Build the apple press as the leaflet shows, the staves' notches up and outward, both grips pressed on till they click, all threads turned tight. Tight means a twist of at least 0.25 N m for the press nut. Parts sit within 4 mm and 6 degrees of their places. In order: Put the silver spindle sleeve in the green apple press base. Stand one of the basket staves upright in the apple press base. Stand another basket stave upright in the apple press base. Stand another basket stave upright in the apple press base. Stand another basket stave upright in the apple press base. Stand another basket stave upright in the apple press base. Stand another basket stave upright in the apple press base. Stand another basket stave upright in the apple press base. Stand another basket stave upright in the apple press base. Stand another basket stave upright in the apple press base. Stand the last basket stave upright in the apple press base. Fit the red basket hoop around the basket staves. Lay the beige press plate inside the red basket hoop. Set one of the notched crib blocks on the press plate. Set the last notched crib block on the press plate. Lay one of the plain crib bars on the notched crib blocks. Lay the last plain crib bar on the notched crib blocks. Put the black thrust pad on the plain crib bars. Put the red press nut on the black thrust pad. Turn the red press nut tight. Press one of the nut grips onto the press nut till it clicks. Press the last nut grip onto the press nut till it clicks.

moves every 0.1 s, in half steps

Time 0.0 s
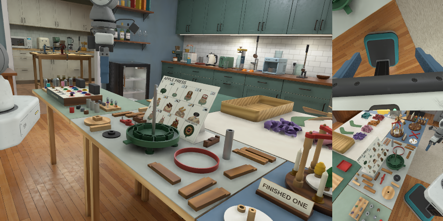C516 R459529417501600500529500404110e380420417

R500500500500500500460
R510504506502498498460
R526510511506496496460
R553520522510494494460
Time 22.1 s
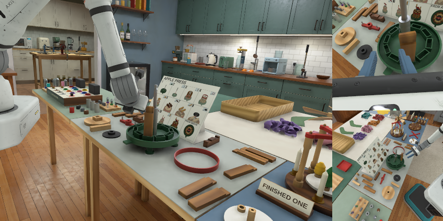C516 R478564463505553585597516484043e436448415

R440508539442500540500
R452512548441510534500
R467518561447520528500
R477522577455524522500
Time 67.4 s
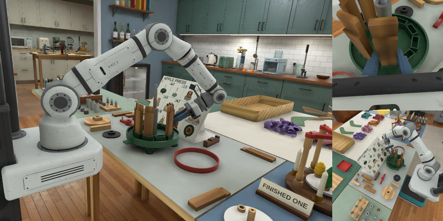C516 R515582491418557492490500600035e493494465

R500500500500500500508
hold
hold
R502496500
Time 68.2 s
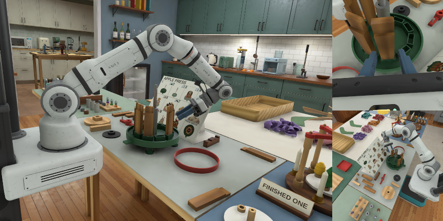C516 R522576493419559494492499600043e495495465

R522436545505510476500
R499426570506512464500
R476428585508508458500
R462440594506500458500
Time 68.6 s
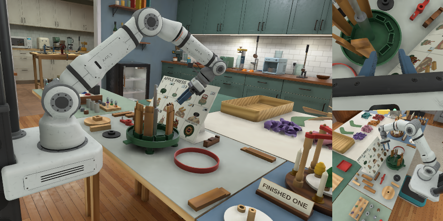C516 R521561508438578502498496600043e483482466

R450456596504488462500
R442470597503476466500
R438484597499466468500
R438492595497460470500
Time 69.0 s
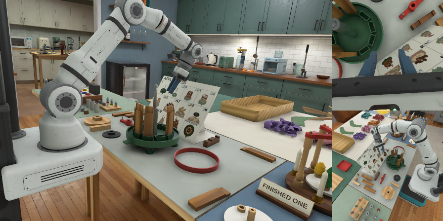C516 R508556529460591492477498597043e467473473

R436500595495458474500
R436504595495456476500
R434510597495458478500
R432514597497460482500
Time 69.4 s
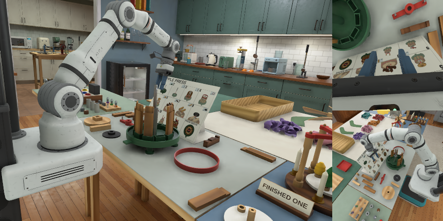C516 R494557550481596479448508585043e456475486

R430522597499464486500
R430528597500470490500
R430536597502478494500
R434546595504486500500
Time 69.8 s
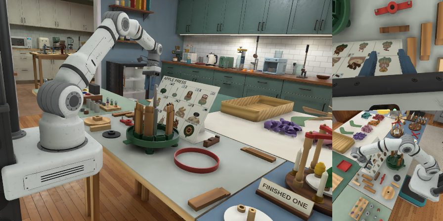C516 R479563571492597476433512573043e448482500

R434556593506492506500
R438568587506498510500
R443582576506504512500
R455588562506508512500
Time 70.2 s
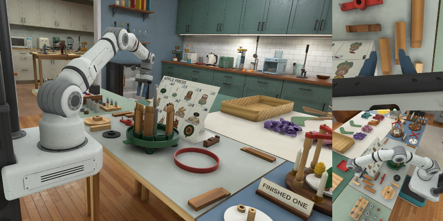C516 R466579588486597480431505573043e445497513

R468586541506508512500
R479576523504506508500
R488558508502504504500
R494538502502502502500
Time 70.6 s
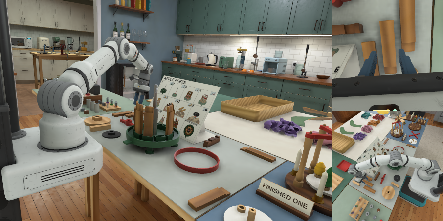C516 R461593593481597482434501575043e445507519

R498518500
hold
hold
R500502498
R500516498
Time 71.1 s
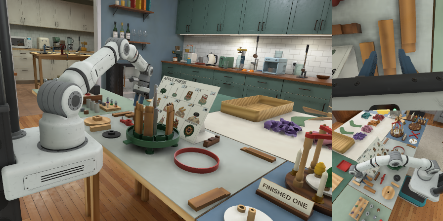C516 R461595593481597483434500575043e445508519

R498532496
R496544494
R494548496
R494544496
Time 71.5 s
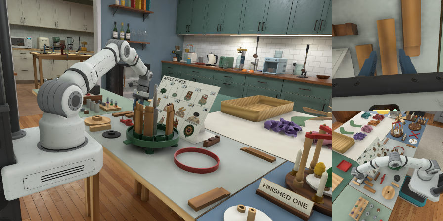C516 R460604592481597483434500575043e446511520

R496536496500500500482
R498520496
R500506500
hold
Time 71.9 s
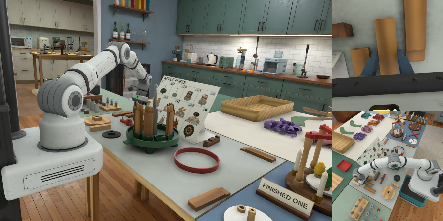C516 R460609592480597483434500575036e446513521

hold
hold
R500496500
R500482500
R500464496
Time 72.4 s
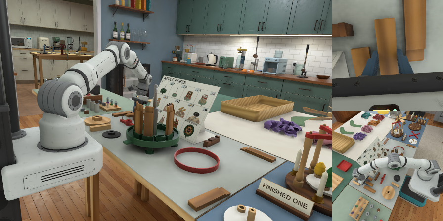C516 R460607592480597483434500575035e446512521

R495446484494504492500
R493438466485510481500
R490438440474518463500
R495442418468524447500
